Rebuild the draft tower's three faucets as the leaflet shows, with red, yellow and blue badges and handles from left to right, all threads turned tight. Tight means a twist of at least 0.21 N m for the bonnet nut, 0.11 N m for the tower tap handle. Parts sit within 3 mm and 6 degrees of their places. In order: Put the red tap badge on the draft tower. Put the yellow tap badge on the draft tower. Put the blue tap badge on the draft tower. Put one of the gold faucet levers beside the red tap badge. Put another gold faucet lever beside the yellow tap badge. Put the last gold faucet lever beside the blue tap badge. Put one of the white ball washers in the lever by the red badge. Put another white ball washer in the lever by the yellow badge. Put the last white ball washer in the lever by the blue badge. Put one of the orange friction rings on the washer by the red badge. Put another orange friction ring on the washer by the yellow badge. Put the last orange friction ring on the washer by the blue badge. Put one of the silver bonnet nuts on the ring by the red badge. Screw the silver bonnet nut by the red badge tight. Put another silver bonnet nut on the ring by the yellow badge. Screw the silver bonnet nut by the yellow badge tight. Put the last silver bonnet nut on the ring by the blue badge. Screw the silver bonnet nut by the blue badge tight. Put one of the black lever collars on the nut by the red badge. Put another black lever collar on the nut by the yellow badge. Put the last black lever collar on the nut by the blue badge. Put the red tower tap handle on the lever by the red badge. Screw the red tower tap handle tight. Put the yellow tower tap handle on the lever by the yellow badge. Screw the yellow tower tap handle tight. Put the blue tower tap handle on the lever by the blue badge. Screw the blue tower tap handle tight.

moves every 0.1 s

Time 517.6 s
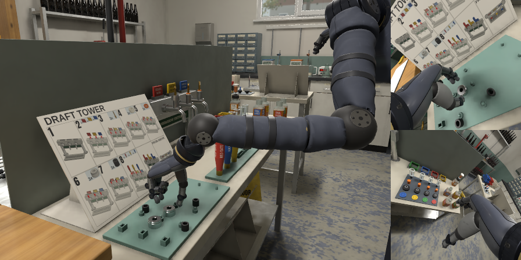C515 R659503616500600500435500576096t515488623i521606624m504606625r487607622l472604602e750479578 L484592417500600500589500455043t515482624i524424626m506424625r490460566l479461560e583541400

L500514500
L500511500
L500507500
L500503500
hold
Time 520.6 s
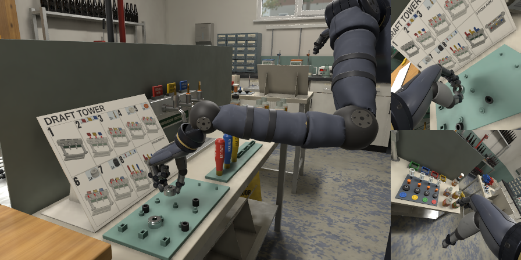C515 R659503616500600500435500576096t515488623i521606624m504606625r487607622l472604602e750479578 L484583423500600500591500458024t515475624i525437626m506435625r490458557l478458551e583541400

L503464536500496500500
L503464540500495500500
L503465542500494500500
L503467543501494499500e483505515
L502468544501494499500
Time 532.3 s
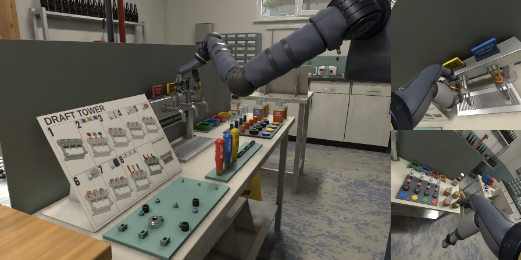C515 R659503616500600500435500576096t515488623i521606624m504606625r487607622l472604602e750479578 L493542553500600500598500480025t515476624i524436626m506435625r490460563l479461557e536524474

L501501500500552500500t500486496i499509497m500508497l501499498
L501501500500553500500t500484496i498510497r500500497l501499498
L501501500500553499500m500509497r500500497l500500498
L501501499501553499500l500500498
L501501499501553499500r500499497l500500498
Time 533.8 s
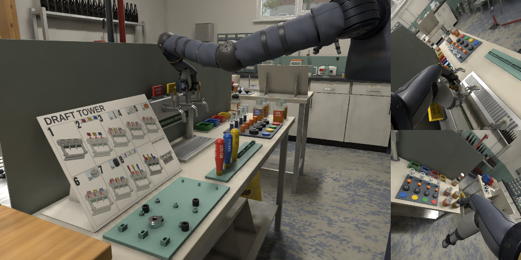C515 R659503616500600500435500576096t515488623i521606624m504606625r487607622l472604602e750479578 L494542553501600500440501420030t516479624i524435625m506434625r490459557l478459551e528506479

L499501500499460500500t500504500i500492500m500493500r500500502l500500503
L500500499500452500500t500501500r499499505l500501503
L500499499501449500500t500499500r500500505l501502506
L500499500501447500500r500500503l500502504
L501499501501447500500r500500502l500500503
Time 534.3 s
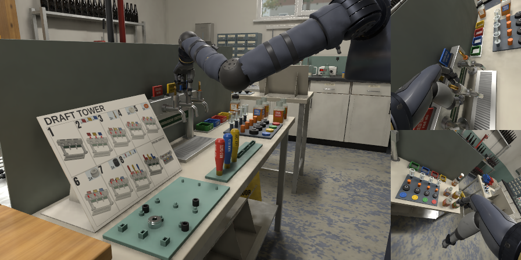C515 R659503616500600500435500576096t515488623i521606624m504606625r487607622l472604602e750479578 L493542552500600500530500405038t515480624i524427626m507427625r490459563l478461557e529518461

L500500501500447500500r500500502l500500502
L500501501500446500500
L500500501500445500500t500495500i500505500m500505500r500501503l501501502
L500500500500444500500
L500500500499447500500t500495500i500506500m500505500
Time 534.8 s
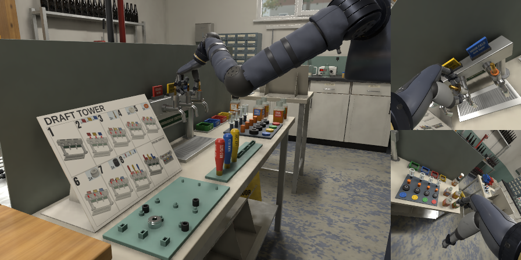C515 R659503616500600500435500576096t515488623i521606624m504606625r487607622l472604602e750479578 L493542552500600502596501473031t515477625i524431626m506431625r490460566l479461560e534523469

L501500500499453500500t499500500i500506500m500505500
L500500500499466500500t500501500i500506500m500505500
L500500500498483500500t500501500i500506500m500501500
L501500499498502499500t501494499i500502499m500502499r500500499
L501501499499519499500t501487497i499504498m500505498r500500498l500499498e493500483
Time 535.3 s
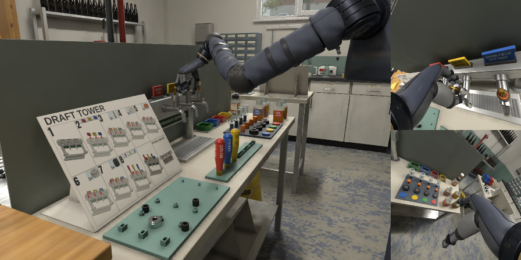C515 R659503616500600500435500576096t515488623i521606624m504606625r487607622l472604602e750479578 L493542553500600500600500506026t515476624i524436626m507434625r490460566l479461560e538522481

L501501499500533500500t501486497i499505498r500500497l501500497
L501500500500545500500i499506498m499506498r500500497l501500497
L500500500500551499500t500486497i499507498m499507498r500500497l501500497
L500500500500553499500t500485496i499508497m500508497r500500497
L500500500501553499500t500484496r500500497l500500498
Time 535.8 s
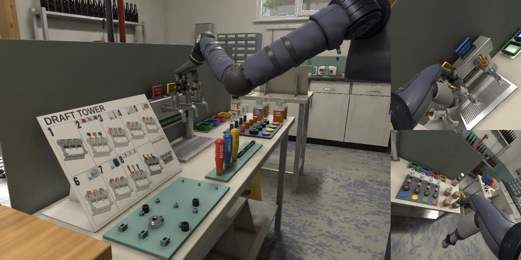C515 R659503616500600500435500576096t515488623i521606624m504606625r487607622l472604602e750479578 L494542553500600500577500436024t516475624i524436625m506435625r490460561l480461555e532522464

L500500500501553499500r500500497l500500498
L500500500501553500500l500500498
L500500500501553500500t499484496i498508498r500499498l500499498
L500500500501553499500
L500500501501553499500
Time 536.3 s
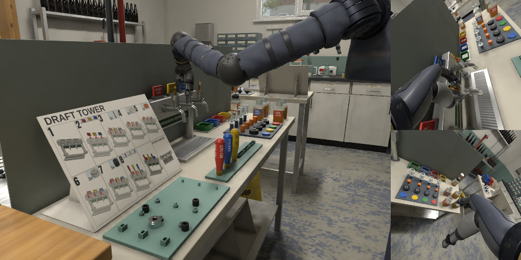C515 R659503616500600500435500576096t515488623i521606624m504606625r487607622l472604602e750479578 L494542553501600499482500402024t516475624i524436625m506435625r491460558l479460552e528515465

L500500501501549499500r499499499l500499499
L500500501501542499500
L501499501501529500500t499492498i499504499m500504499
L501499501500515500500t500501500i500501500m500501500r501501501l500501501
L500500501500496500500t500501500i500499500m500498500
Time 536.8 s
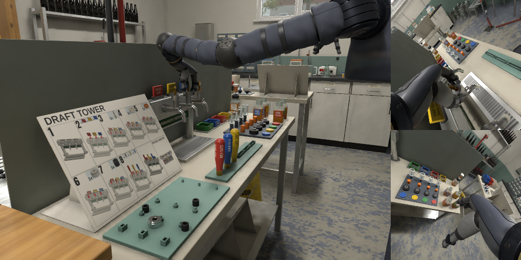C515 R659503616500600500435500576096t515488623i521606624m504606625r487607622l472604602e750479578 L494542553501600500435500424027t516477625i524436625m507435625r491460558l478460552e528503481

L499500501500475500500t500502500i500497500m500497500
L499500499500460500500t499502500i500496500m500495500
L500500499500452500500t500504500i500493500m500494500r500500502l501500502
L501500500500449500500t500503500i500494500m500495500r499500503l501501504
L501499501501448500500t499500500r499501503e508523478
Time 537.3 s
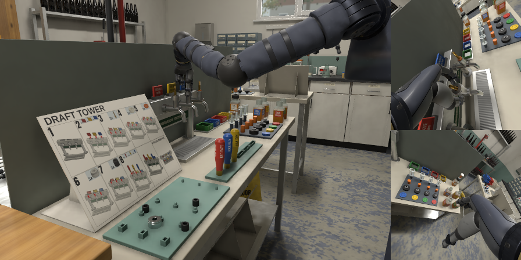C515 R659503616500600500435500576096t515488623i521606624m504606625r487607622l472604602e750479578 L494542553500600499508499400038t515481624i524428625m507428625r490460561l479461555e528516463

L500499501501447500500t500499500i500498500l500501503
L500500501500446500500r500500502
L500500500500445500500t500495500i500503500m500503500r500499504l500500503
L500500500500444500500t500494500i500504500m500505500r500499504
L500501500500444500500i500505500m500505500
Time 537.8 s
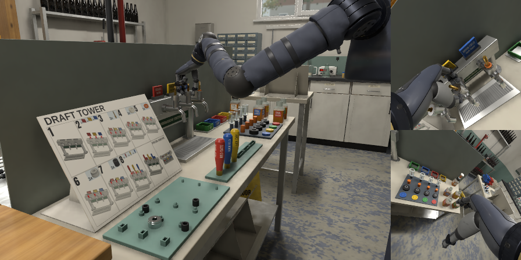C515 R659503616500600500435500576096t515488623i521606624m504606625r487607622l472604602e750479578 L493542553500600501583501444032t515477625i524430625m507430625r490460565l479461559e533523466

L500500500499444500500t500500499i500504500m500505500
L500500500499446500500t501500500i500504500m500505500
L501500500498464500500i500505500m500505500
L501500500498486500500i500505500m499500500
Lt500497500i500501500m500502499
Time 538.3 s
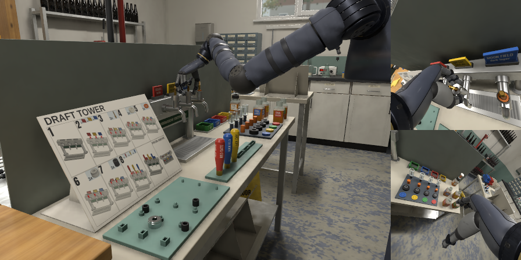C515 R659503616500600500435500576096t515488623i521606624m504606625r487607622l472604602e750479578 L493542553499600501599501514028t515477625i524436626m506434626r490460566l479461560e539523482

Lt500490498i499503499m500505498r500500498l500499499
L501500499500501499500t501487497i499505498m500507498r500500497l501500497
L501500500500512499500t500487497i499506498r500500497l501500497
L501500500500526500500t500489497r500500497l501500497
L501500500500539500500r500500497
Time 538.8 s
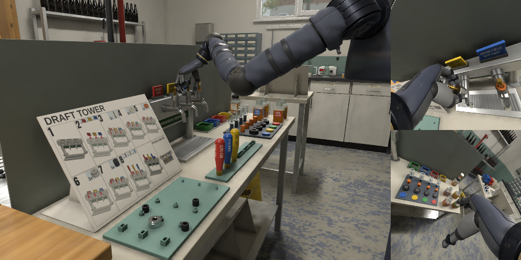C515 R659503616500600500435500576096t515488623i521606624m504606625r487607622l472604602e750479578 L493542553499600500599501488025t516475624i524435625m506435626r490460562l479461556e538524478

L501500500500547499500m500507497r500500497l500500498
L501500500500552499500t500488497i499506498m500508497r500500497l500500498
L501500500501553500500t500486497i499507498l500499498
L501500500501553500500t500484496i499508498m499509497r500499497l500499498
L501500500501553499500l500499498
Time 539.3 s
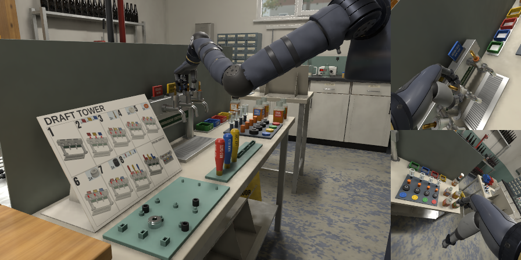C515 R659503616500600500435500576096t515488623i521606624m504606625r487607622l472604602e750479578 L494542553500600500548500412024t516475624i524436625m506435625r490460558l479460553e532522462

L501500500501552499500
L501500500501552499500r499499499l500499499
L500500500500553499500
L501500500500552500500
L501500501501546500500t499484496r500498499
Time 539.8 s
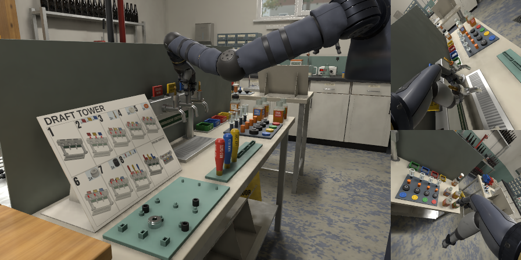C515 R659503616500600500435500576096t515488623i521606624m504606625r487607622l472604602e750479578 L494542552501600500457500410024t516475624i524437625m505436625r490459556l478459551e528512471

L501500501501537499500t499487497i499505499m500506498r500499499
L501500501500523500500t499495499i500502499m500502499
Lt500501500i500499500m500499500r500501501
L500500501499498500500t500501500i500497500m500497500
L500500500500489500500t500502500i500496500m500496500
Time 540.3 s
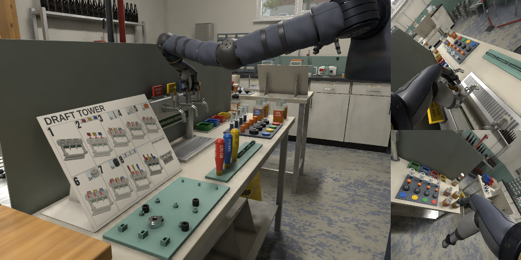C515 R659503616500600500435500576096t515488623i521606624m504606625r487607622l472604602e750479578 L494542553501600500437501422029t517479625i524435625m505434625r490459557l478459551e529504481

L499500500500474500500t500502500i500495500m500495500
L499501500499459500500t499503499i500493500m500493500r500501502l501502502
L499500499500451500500t499503500r500501506l500502505
L500499499500449500500t499500500m501497500l500501504
L500499500500448500500l500500503
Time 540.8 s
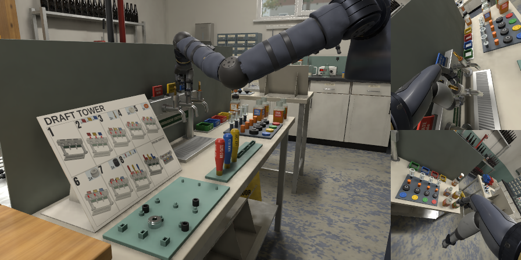C515 R659503616500600500435500576096t515488623i521606624m504606625r487607622l472604602e750479578 L494542553501600500501500400040t516482624i524427625m506427625r490460562l478461555e529517464

L501500501500447500500t499498500r500500502
L500501501501447500500r500500502l500500502
L500500500500446500500r500500502
L500500500499445500500t500495500i500504500m500505500r500500502l501500503
L500500500499444500500r500500502
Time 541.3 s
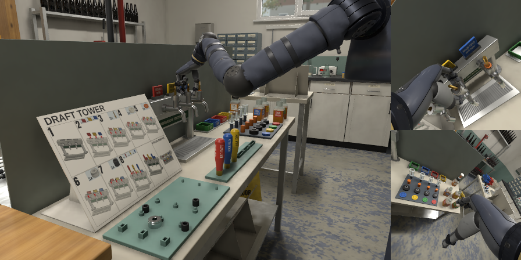C515 R659503616500600500435500576096t515488623i521606624m504606625r487607622l472604602e750479578 L494542553501600501584500446036t515479624i524428625m506428625r490460565l478461558e533523466

L500500500499447500500t500495500i500504500m500505500
L500500500499453500500t500496500i500504500m500505500
L500500500499466500500t500501500i500504500m500505500
L500500499498483500500i500504500m499500500
L500500499499501500500i500504500m500500499
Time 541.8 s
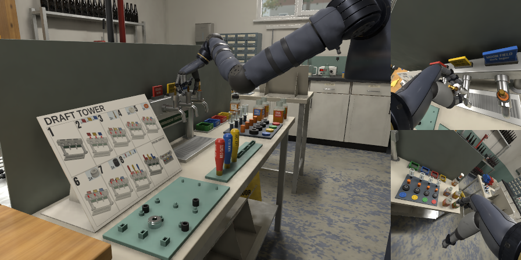C515 R659503616500600500435500576096t515488623i521606624m504606625r487607622l472604602e750479578 L493542553500600501599500513028t515477624i524435625m506433626r490460566l479461560e538523482

L501501500499519500500t500499500i499500500m500502499
L501501500499534500500t501492499i499502500m500505499r500500499l500500499e489502470
L501500500500545499500t501486497i499505498m500507498r500500497l500500497
L501500500500551499500t501486497i499507498m500507498
L501500500501553499500t500485496i499507498m500508497r500500497l501500497
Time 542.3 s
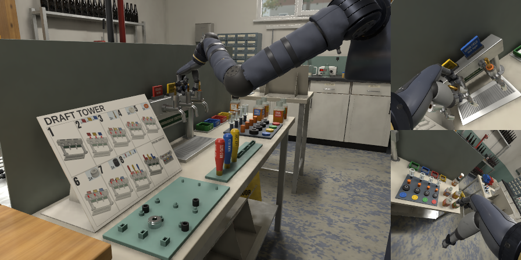C515 R659503616500600500435500576096t515488623i521606624m504606625r487607622l472604602e750479578 L494543553500600500588500452025t516474624i524435625m506434625r490460564l479461557e533523468

L501500500501553500500t500484496i499508498m500509497r500500497
L500500500501552500500r500500497l501499498
L500500500501552499500i499507498r500500497l500500498
L500500501501553499500r500500497l500500498
L500500501501553499500
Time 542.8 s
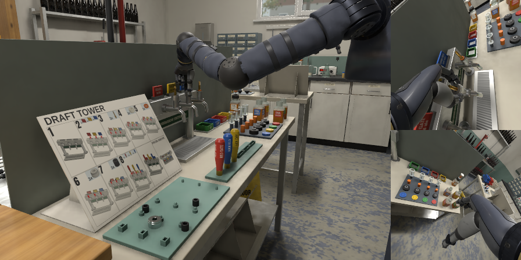C515 R659503616500600500435500576096t515488623i521606624m504606625r487607622l472604602e750479578 L494543553500600500501500400024t516475624i524436625m507435625r490460559l479460554e529517462

L500500501501553499500t499483495r500499498l500499498
L501500501501549499500
L501499501501542500500
L501499501500529500500t499491498i499503499m500504499
L501499502500515499500t500500501i500501500m500501500r500501501l500501501
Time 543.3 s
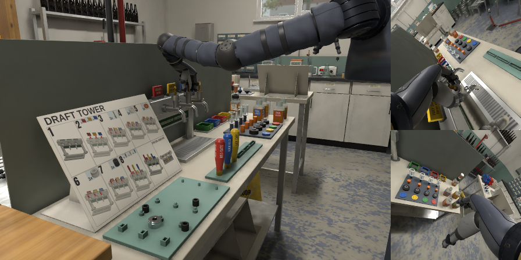C515 R659503616500600500435500576096t515488623i521606624m504606625r487607622l472604602e750479578 L494543552501600500435501424025t516475624i524436625m507435625r490459558l479459552e528505479

L501499502500496500500t500501500i500498500m500498500
L500500501500474500500t500502500i500497500m500497500
L499501500499460500500t499502499i500495500m500495500
L500500499500453499500t499503499i500493500m500493500r500500502l500500501
L501499500500449500500l500500503
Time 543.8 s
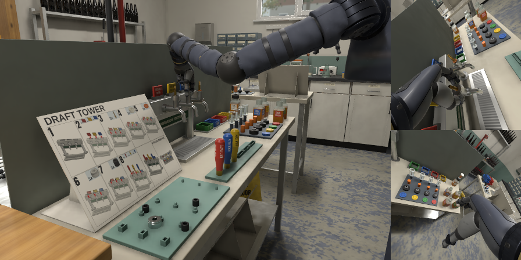C515 R659503616500600500435500576096t515488623i521606624m504606625r487607622l472604602e750479578 L494543553501600500479500402035t516480624i524430625m507430625r491460559l478460553e528514467

L501499501500447500500t499500500r500499504l501500504e509524478
L501500501501447500500r500500504l501500504
L500500501501446500500i500499500r499499503l501501503
R499500500 L498500499500445500500t500496500i500502500m500503500r499500503l500501502
L499500499499444500500t500495500i500504500m500505500r500500502
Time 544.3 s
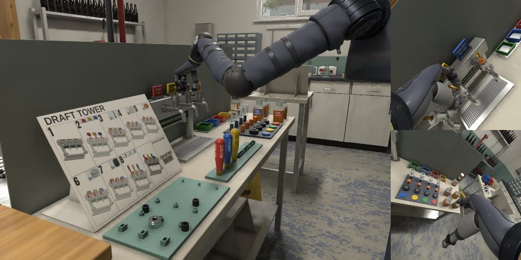C515 R659503616500600500435500576096t515488623i521606624m504606625r487607622l472604602e750479578 L494543553500600501570501429037t515479624i524427625m507427625r490460565l479461559e532523463

R500500500 L500501500499444500500t500495500l500500501
L501500501499444500500t500496500i500504500m500505500
L501500501499446500500t500501500i500504500m500505500
L501499500498464500500i500504500m500505500
R500500500 L501500500498486500500i500504501m499500500
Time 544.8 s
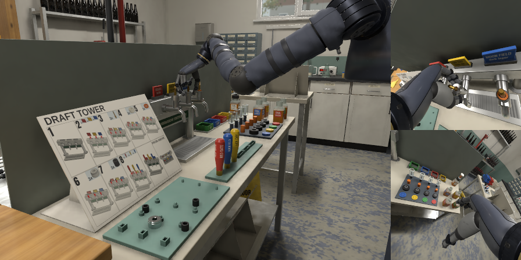C515 R659503616500600500435500576096t515488623i521606624m504606625r487607622l472604602e750479578 L493542553499600501599501514028t515477624i524434625m507433626r490460566l479461560e539524482

Li500504500
Lt500496499i500501499m500504498
Lt501490498i499503498m500507498r500500498l500499498
Lt501485497i499505498m500509497r500500497l501500497
L501500500500506500500t501488498m500507498l501500497
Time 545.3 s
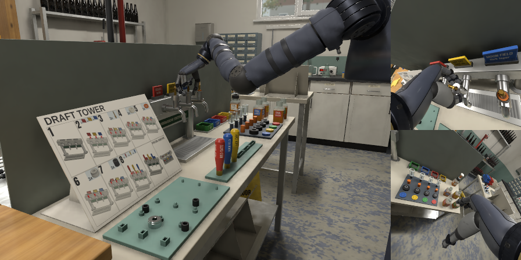C515 R659503616500600500435500576096t515488623i521606624m504606625r487607622l472604602e750479578 L493543553499600500599501513025t515474624i524435625m506434625r490460563l479461557e539523483

L501500500500518500500t501490498r500500497l501500497
L500500500500532499500r500500497
L500500501500544499500r500500497l500500498
L501500501501550500500t500490498r500500497l500500498
L501500501501552500500l500499498
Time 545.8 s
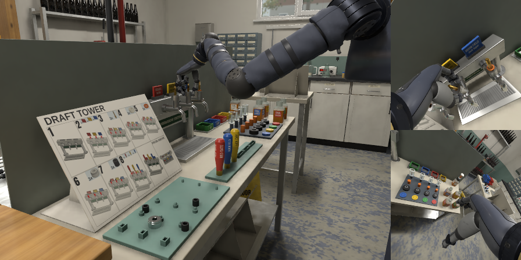C515 R659503616500600500435500576096t515488623i521606624m504606625r487607622l472604602e750479578 L494543553500600500584500445025t516474624i524435625m506434625r491460559l479461554e535525469

L501500501500553500500r500499498l500499498
L501500501500553499500t500487497i499506499m500508497
L501500501501552499500t501485496i499506498m500509497r499499498l500499499
L501500501501552499500t501484496l500499499
L501500501501553500500r499499499
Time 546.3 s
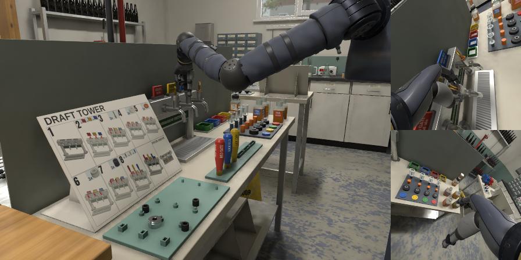C515 R659503616500600500435500576096t515488623i521606624m504606625r487607622l472604602e750479578 L494543553501600499503499400024t516475624i524436625m506435625r490459557l478459552e530518463

L502500501501553500500r500498499l500499499
L502500501501549500500
L502500501501542499500
L502500501500531499500t499491498i499503500m500504499
L502500501500516500500t499499500i500501500m500501500r500501500
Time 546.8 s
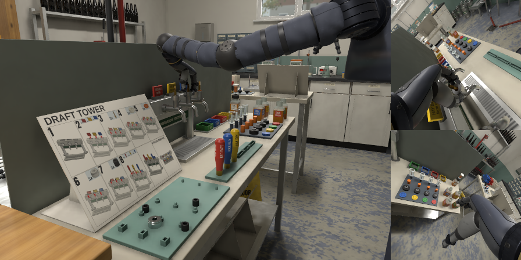C515 R659503616500600500435500576096t515488623i521606624m504606625r487607622l472604602e750479578 L494543553502600500435501424025t517476624i524436625m507436625r490457556l478458551e528505480

L502500501500504501500t499501500i500499500m500498500
L501500501499494500500t499502500i500497500m500497500
L500501500499482500500t500502500i500495500m500495500
L499501500499466500500t500503499i500494500m500492500r500501502l500501501
L500501499499455500500t499502499i500494500m500494500r500503503l501502505
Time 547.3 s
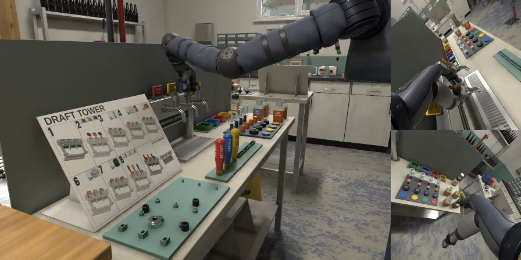C515 R659503616500600500435500576096t515488623i521606624m504606625r487607622l472604602e750479578 L494543553501600499465500406037t516481624i524430625m507429625r490459557l478459552e528511474

L500500499500450500500r500501506l500501503
L500499500501448500500t499499500l501501505
R500500500 L500500499500447500500r500500503l500501504
L500500500500447500500r500500502l501501504
L499500500500446500500t500499500i500499500r500500502l500500502
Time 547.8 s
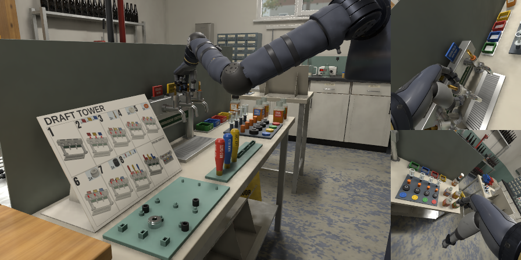C515 R659503616500600500435500576096t515488623i521606624m504606625r487607622l472604602e750479578 L494543553501600501556500417039t515481624i524427625m507427625r490460563l479461558e531521460

L500500501500445500500t500496500i500503500m500504500r500500503l500500502
R501500500 L501501501499445500500t500495500m500505500l500500501
L500500501499446500500i500504500m500505500
L500500500499450500500t500496500i500503500m500505500
L501500500499458500500i500503500m500505500
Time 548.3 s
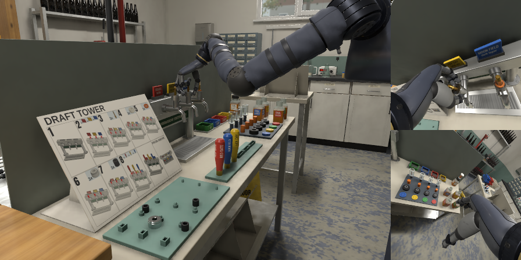C515 R659503616500600500435500576096t515488623i521606624m504606625r487607622l472604602e750479578 L493543553500600502600500490029t515476624i524431625m507432626r490460566l478461560e537524476

L501500499498474500500t500502500i500503500m500500499
L501500499498491500500i500503500m500500499
L501500499499511500500i500504500
L500500500500527499500t500496500i499500500m500503500
L500500500500540499500t501488498i499503499m499506498r500499498l500500498e488501466
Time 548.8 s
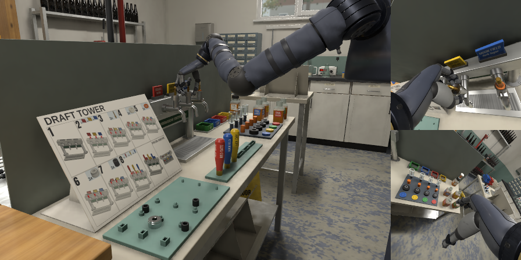C515 R659503616500600500435500576096t515488623i521606624m504606625r487607622l472604602e750479578 L493543553500600501600500494029t515477624i524435625m507432625r490460566l478461560e537524478

L501501500500548500500t501483496i499506498m499509497r500500497l501500497
L501501500500552500500t500486496r500500497
L500500500500553499500t499485496r500500497l501499497
L500500501501553499500m500509497r500500497
L500500501501553499500r500500497l500500498
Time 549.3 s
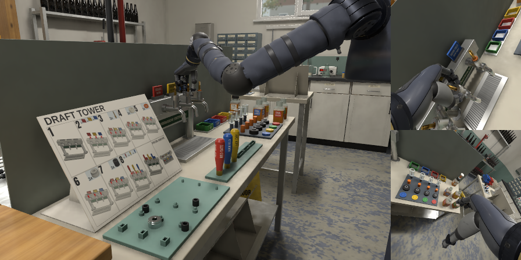C515 R659503616500600500435500576096t515488623i521606624m504606625r487607622l472604602e750479578 L494543553501600500555499417024t516474624i523436625m506434625r490460561l479460555e531521461

L500500501501552500500m500508497r500500497l500500498
L500500501501552499500
L500500501501553499500r500499498l500499498
L500500502501552499500
L500500502501545499500
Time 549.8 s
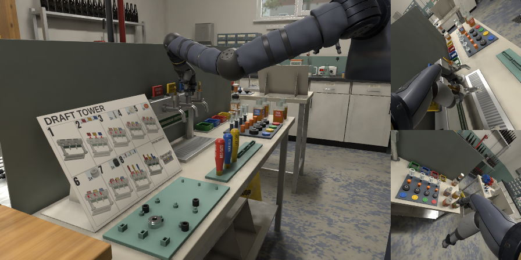C515 R659503616500600500435500576096t515488623i521606624m504606625r487607622l472604602e750479578 L494543552501600500456500410024t518474624i524436625m506435625r491459558l479459552e528511471

L501500502501536499500t497488497i499503499m500505498r500499499l500500499
L501499502500522500500t499496499i500501500m500501500r499500500l500500499
L501499503500507500500t499501500i500499500m500499500r500500501l500500501
L500500503500485500500t499502500i500498500m500497500l500500501
L500501502500466500500t499502500i500496500m500496500
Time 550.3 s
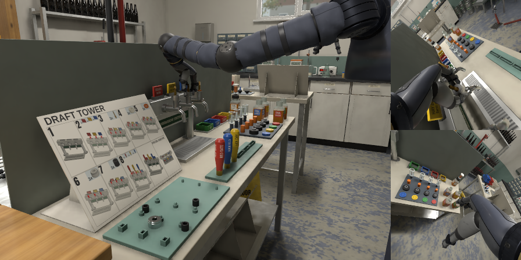C515 R659503616500600500435500576096t515488623i521606624m504606625r487607622l472604602e750479578 L494543553501600500448500415030t518479624i523434625m506433625r491459558l478459553e528506478

L500500500500455500500t499502499i500495500m500495500
L500500499500450499500
L501500500500448499500e507525472
L501500501500447500500t499499500i500498500m500498500r500500502l500500502e510523485
R499500501 L500499500500446500500t499499501i500497501r500502503l500500503
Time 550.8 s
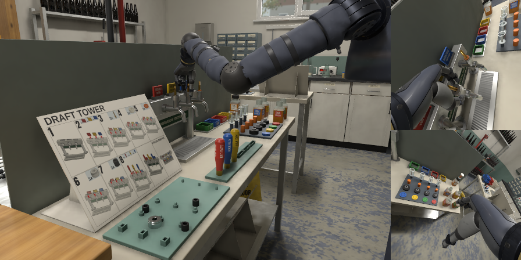C515 R659503616500600500435500576096t515488623i521606624m504606625r487607622l472604602e750479578 L494543553501600500528500404036t517480624i523430625m506428625r491459559l478459553e530520462

L499499500500446500500t498500501r500502504l500500503
L499500500500445500500t498496501i500503501m501504501r499500506l501502505
L500501500499444500500t499495500i500505500
L500500500499444500500t500494500i500506500m500505500
R501501500 L501500501499444500500t500497500i500506500m500506500r500500501
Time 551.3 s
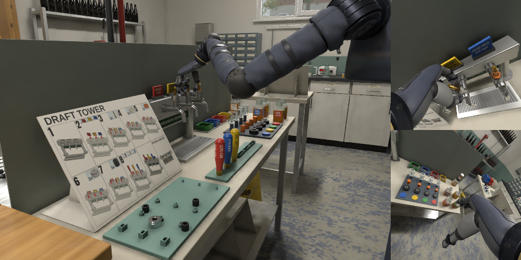C515 R659503616500600500435500576096t515488623i521606624m504606625r487607622l472604602e749479578 L493543553500600502598500482028t515476625i523433626m506432625r490460566l479461559e536525472

L501500501498454500500t500499500i500506500m500506500
L501500500498475500500i500506500m500501500
R500499500 Lt501492498i500503499m500504498r500500499
Lt502485496i499504498m499507496r500500497l500499498
Lt502480495i499507497m499510496l501500497
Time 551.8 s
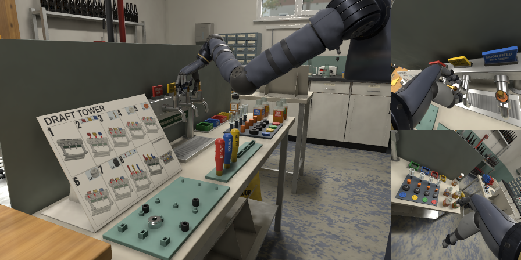C515 R659503616500600500435500576096t515488623i521606624m504606625r487607622l472604602e750479578 L493543553500600501599500514025t515474624i524436626m506433626r490460565l479461559e540524483

L501500499499511500500t502477493i498511496m499513495r500500497l501500497
L500500499499534500500t502476493r500500497l501499497
L500500499500552499500t501479494i498510497r500500497l501500498
L500500498500558499500t501478493r500500497l500500498
L500500499500558500500t501476492i498510497m500513495r500500497l500500498
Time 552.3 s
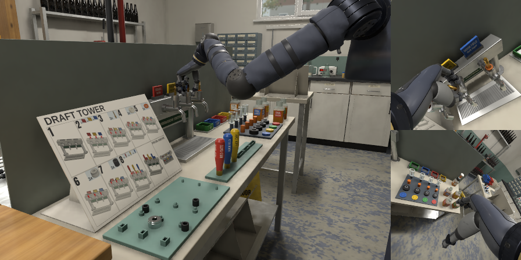C515 R659503616500600500435500576096t515488623i521606624m504606625r487607622l472604602e750479578 L494543553500600500582500443023t517473624i524437625m506434625r490460560l479461554e535525469

L500500500501558500500
L500500500501556499500t499476492r500499498l500499498
L499500500501551499500
L499500501501546499500
L499499501501540500500r500499499l500499499
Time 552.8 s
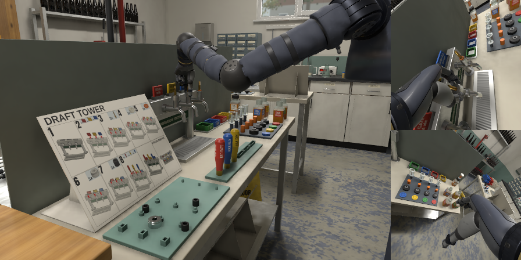C515 R659503616500600500435500576096t515488623i521606624m504606625r487607622l472604602e750479578 L494543552501600500504500400023t518473625i523437625m505435625r490459558l478459552e530519463

L500499501501535500500
L500499502501530499500t496476492r500499499l500499499
L501499502501525499500
L502499501500522500500t493476492i499511496m501510496r499499499
L501499501500519500500
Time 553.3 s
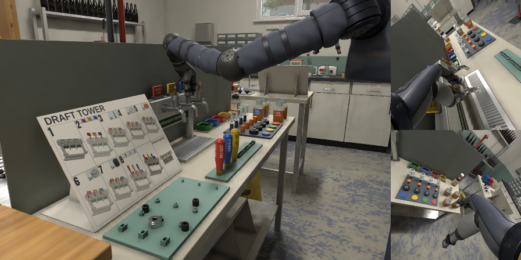C515 R659503616500600500435500576096t515488623i521606624m504606625r487607622l472604602e750479578 L495543552501600500457500410021t520473624i524438625m506436625r490458556l478458551e529512472

L500500502500517500500t491476491r500499499
L499500502500515500500
L499499502500513500500t490476492i499507498r500499500
L499499502500511500500
L500499503500510500500t488477492
